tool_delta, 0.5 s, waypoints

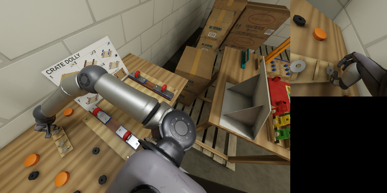R -505 552 135, 0 100 0, -99 0 -16, 8, tips 15 24 90, 15 52 91, 5 37 57, -8 35 51. Base. Head -54 57. Camera 594, 0 84 54, 100 0 0

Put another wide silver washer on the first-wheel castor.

R501500496500500500492t500506500i501493501m500500506r500499505 B500500500 E501500
